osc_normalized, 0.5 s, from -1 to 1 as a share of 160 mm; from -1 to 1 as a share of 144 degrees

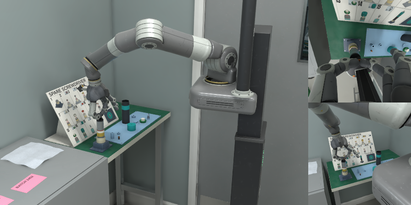R 612 80 162, -3 -18 -98, -16 -97 19, 0, tips 0 -13 158, 30 95 176, 0 10 160, -30 95 176. Base. Camera -199 1776 899, 29 -90 -34, -95 -30 0

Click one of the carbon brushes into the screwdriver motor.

[0.000, 0.000, 0.000, 0.000, 0.000, 0.000, 0.83, 0.000, -0.034, 0.000, 0.000, 0.097, -0.054, 0.000, 0.048, 0.000, 0.000, 0.110, -0.061, 0.000, 0.000, 0.000]
